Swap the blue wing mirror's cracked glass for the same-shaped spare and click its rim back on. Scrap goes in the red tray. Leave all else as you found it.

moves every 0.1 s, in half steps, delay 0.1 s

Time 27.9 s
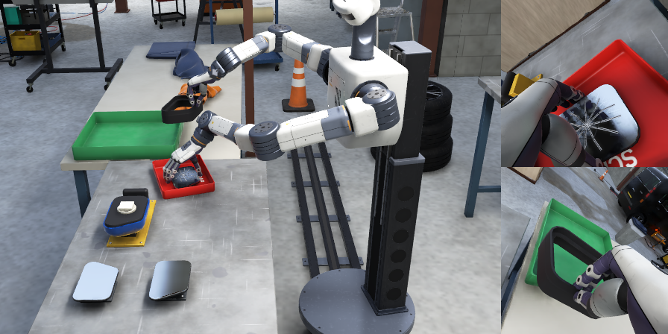C527 R443700766485599505406484529000t515541624i524552626m506553625r490543556l478542551e525653824 L435743702497600499596503529096t515516621i521393623m504390624r488391621l473395602e509683643

Lt501501499i500497498m500499499l499496498
Lt500499500i500499499
hold
Ll500499499
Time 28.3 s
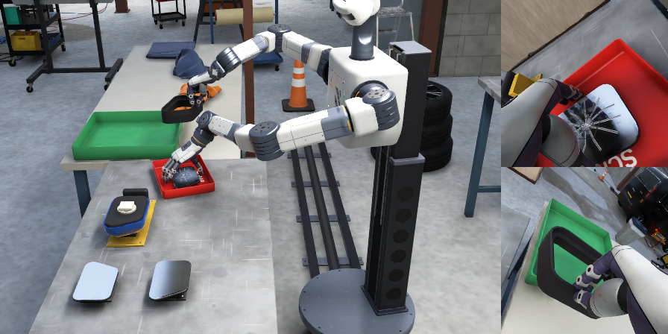C527 R443700766485599505406484529000t515541624i524552626m506553625r490543556l478542551e525653824 L435743702497600499596503529096t515517620i521394624m504389623r488389620l472393600e509684643

hold
L500486500
L500460500l499497498
L501430496e490462484
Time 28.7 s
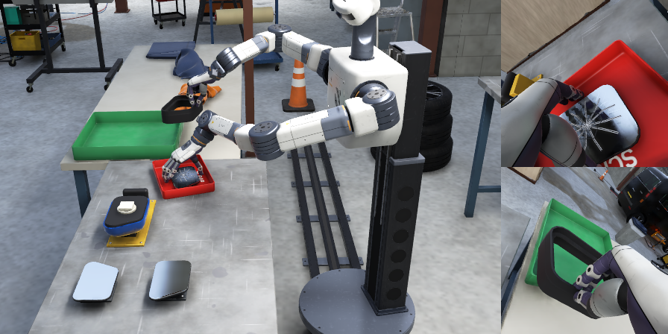C527 R443700766485599505406484529000t515541624i524552626m506553625r490543556l478542551e525653824 L435739702497600499596503529096t515517620i521394624m504389623r488389620l472393601e509682642

L502408488e488450474
L504406464e491450452
L507416432e498460427
L507430406e507464404
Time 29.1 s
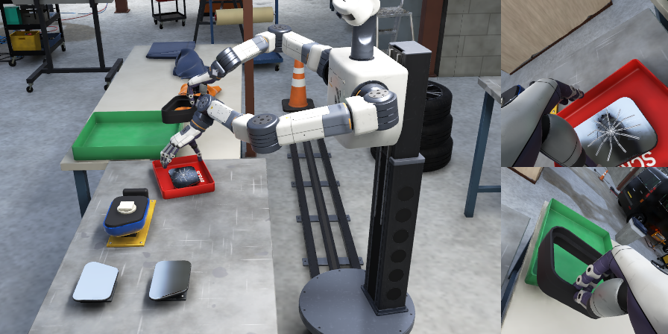C527 R443700767485599505406484529000t515541624i524552626m506553625r490543556l478542551e525653824 L436722694497600499596503529096t515517620i521394624m504389623r488389620l472392600e507673634

L509440394
L509448392500502500500
L512456388500504500500
L512470386500506500500
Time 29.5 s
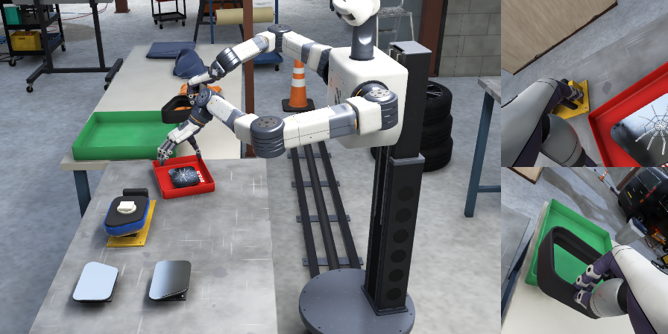C527 R443700766485599505406484529000t515541624i524552626m506553625r490543556l478542551e525653824 L438712673497600499596504528096t515517620i521394624m504389623r488389620l472392600e510669614

L511484382500508500500e544492400
Ri490466479 L511494380500510502500e550492403
L511498378500510502500e558494404
L513500379500510502500e561500412
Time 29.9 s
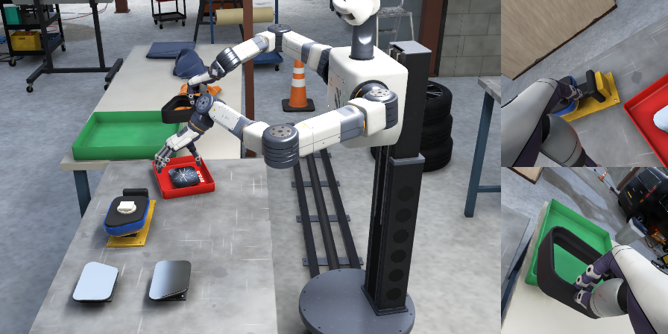C527 R443700766485599505406484529000t515541624i524552626m506553625r490543556l478542551e525653824 L439711653496600499597504522096t515517620i521394624m504389623r488389620l472392600e520668595

L511500378500510502500e566500417
L511502380499512504500e567500426
L511502380499512504500
L511500380500512502500
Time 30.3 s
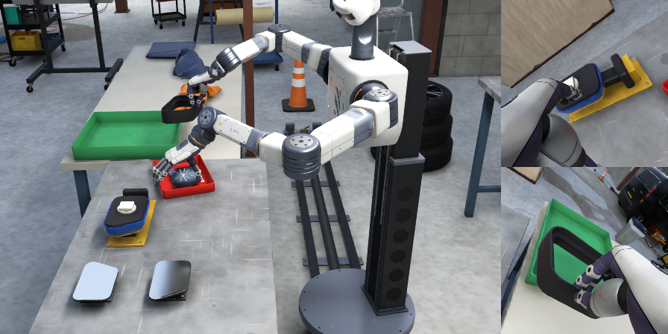C527 R443700766485599505406484529000t515541624i524552626m506553625r490543556l478542551e525653824 L441711627493600499599507514096t515517620i521394624m504389623r488389620l472392600e533668579

L511500378500510502500
L511500380500510502500
L513500379499510504500e566496456
L513500379499512504500e559494463
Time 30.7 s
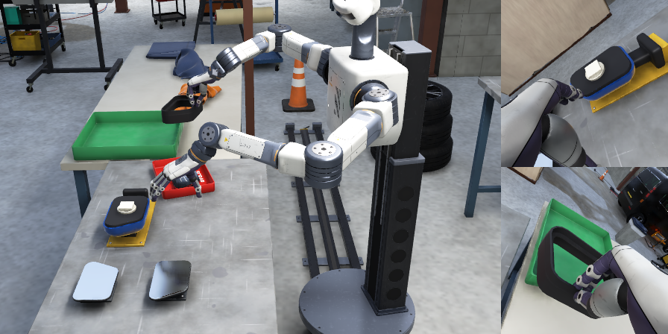C527 R443700766485599505406484529000t515541624i524552626m506553625r490543556l478542551e525653824 L443711603491600500599509507096t515517620i521394624m504389623r488389620l472392600e545668570

L513500381499510504500e551494470
L511504380500510502500e544498477
L511508382500508502500e537498482
L511516380500506502500
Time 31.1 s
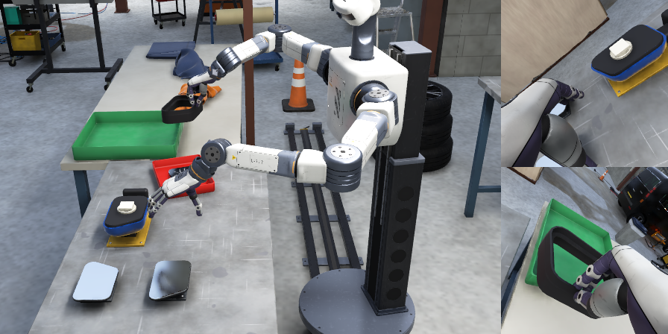C527 R443700766485599505406484529000t515541624i524552626m506553625r490543556l478542551e525653824 L445712583490600500600510501096t515517620i521394624m504389623r488389620l472392600e554667564

L511522382500504502500
L510528388
L511532394
L508530410
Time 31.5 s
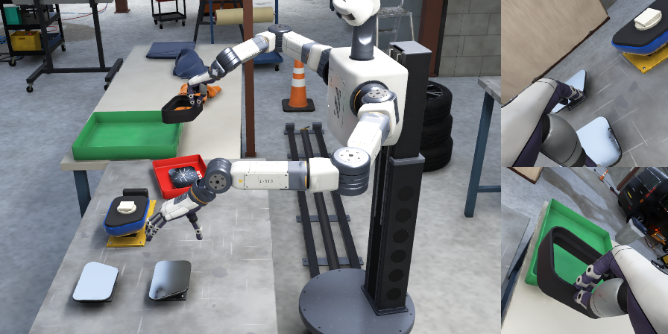C527 R443700766485599505406484529000t515541624i524552626m506553625r490543556l478542551e525653824 L447717561489599501599511499096t515517620i521394624m504389623r488389620l472392600e558669563

L507526428
L505516454
L504508476
hold
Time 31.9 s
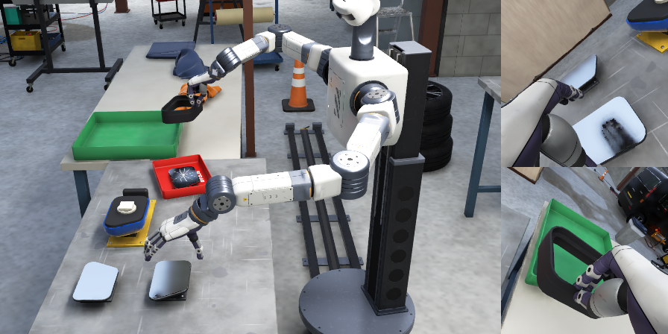C527 R443700766485599505406484529000t515541624i524552626m506553625r490543556l478542551e525653824 L448720551489599501599511499096t515517620i521394624m504389623r488389620l472392600e557671564

L500500500
hold
L498502500
L491518503
L485536504
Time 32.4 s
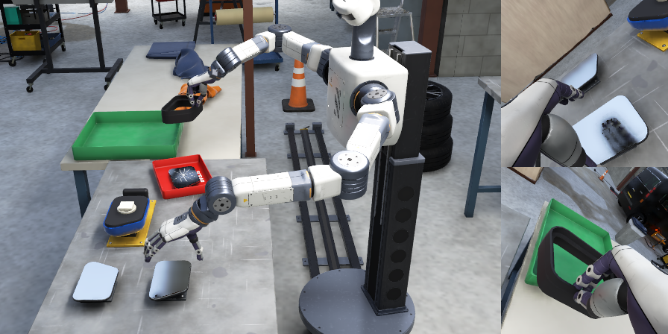C527 R443700766485599505406484529000t515541624i524552626m506553625r490543556l478542551e525653824 L447721551489599500599511499096t515517620i521394624m504389623r488389620l472392600e556672564

L483556505
L485562504e480520513
L491562503
L496550499
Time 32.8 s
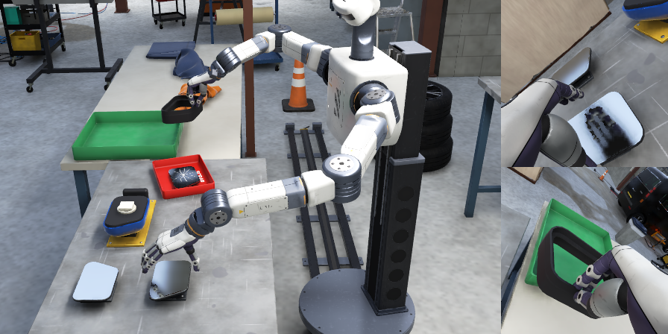C527 R443700766485599505406484529000t515541624i524552626m506553625r490543556l478542551e525653824 L444732552490599500599510499096t515517620i521394624m504389623r488389620l472392600e553676567

L500540500
L500532500
L500518500
hold
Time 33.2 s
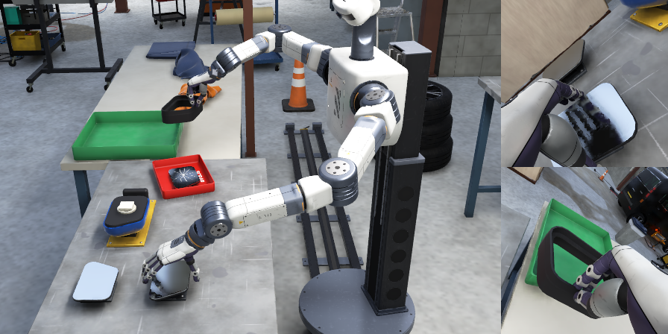C527 R443700766485599505406484529000t515541624i524552626m506553625r490543556l478542551e525653824 L444739552489599500599511499096t515517620i521394624m504389623r488389620l472392600e552679568

Li501495497
Li501495497
Li501496497
Lt500496503i500506502m500505503r500506502l500507504
hold
Lt500495502i500506501m500505502
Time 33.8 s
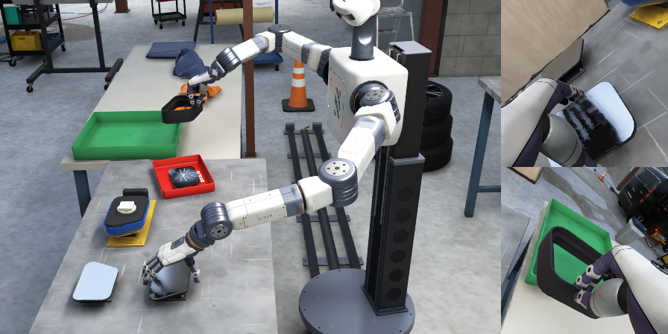C527 R443700766485599505406484529000t515541624i524552626m506553625r490543556l478542551e525653824 L444739552489599500599511499096t515515622i521397625m504393625r488393621l472399604e552679568

Lt500494502i500499500m500506500r500505500l500505503
Lr500505500l500506503
Lt500502499m500505500r500505500
Lt500502499m500506500r500506500
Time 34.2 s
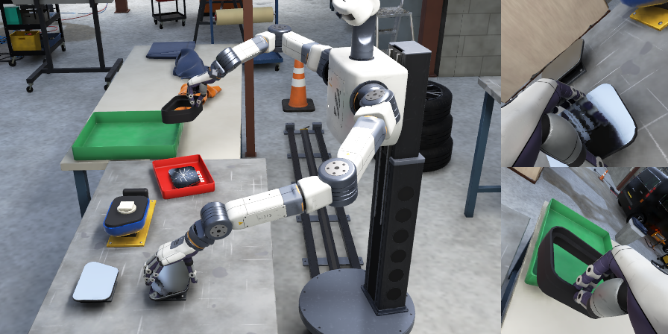C527 R443700766485599505406484529000t515541624i524552626m506553625r490543556l478542551e525653824 L444738552489599500599511499096t515511623i521396625m504398625r488399621l472406608e552679568

Lr500501500l500504501
Lm500501500r500501500l500495498
Lt500496502i500502501r500502500
Lt500491502i500504501m500502500
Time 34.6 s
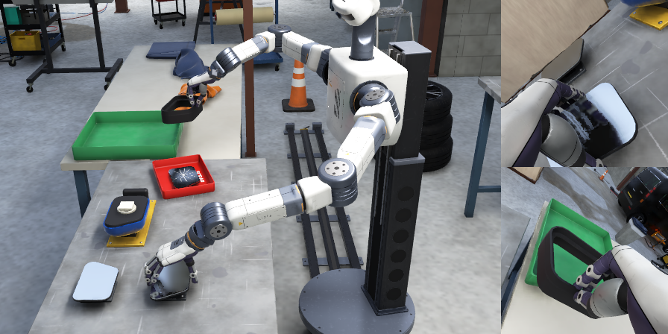C527 R443700766485599505406484529000t515541624i524552626m506553625r490543556l478542551e525653824 L444739552489599500599511499096t515513623i521397625m504400625r488400621l472404607e552679568

Lt500489503i500506502r500503501
hold
Lt500488503i500510501m500509500r500504501l500504502
Rt509548466 Lr500503500
hold
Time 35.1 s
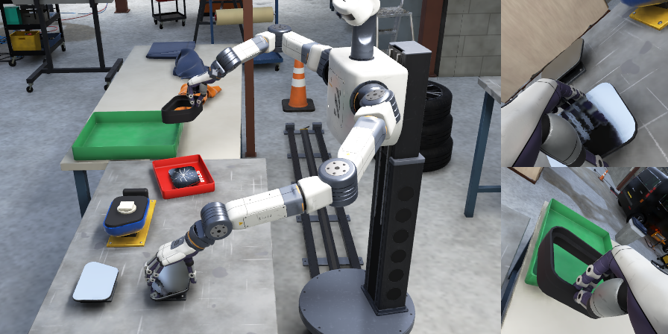C527 R443700766485599505406484529000t515541624i524552626m506553625r490543556l478542551e525653824 L444739552489599500599511499094t515509624i521399626m504401625r488401622l472404607e552679568

Li500507501m500507500
hold
hold
L500478500
L500452502
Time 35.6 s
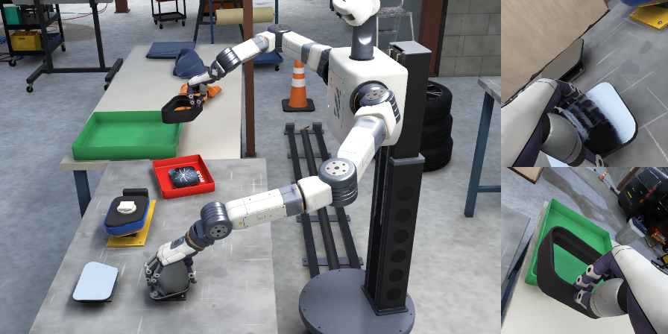C527 R443700766485599505406484529000t515541624i524552626m506553625r490543556l478542551e525653824 L444738552490599500599510499093t515510624i521400625m504402625r488401621l472406608e552678568

L489428517
L478420535
L464422559
L456430574e468468511
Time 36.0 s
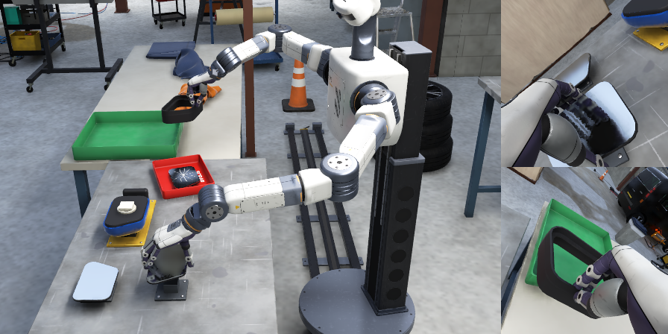C527 R443700766485599505406484529000t515541624i524552626m506553625r490543556l478542551e525653824 L441724558489599500599511499093t516510624i521400625m504402625r488401621l472406608e551673567

L450444583e459470518
L448454587t498487503r500504501e456472523
L447468591e449486530
L445478592e448490536
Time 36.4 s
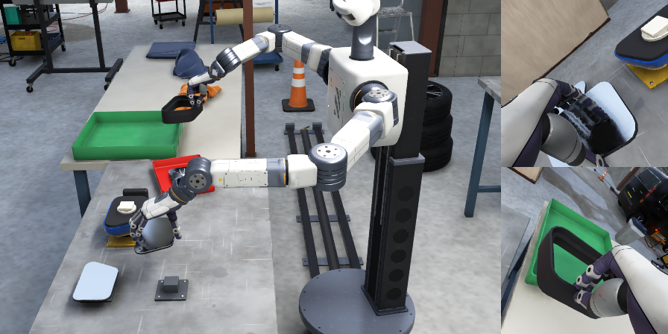C527 R443700766485599505406484529000t515541624i524552626m506553625r490543556l478542551e525653824 L430714576490599500599510499095t515511623i521400625m504402625r488401622l472406608e542668572

L442490596r500502500
L442496598
L442500596
L442500596
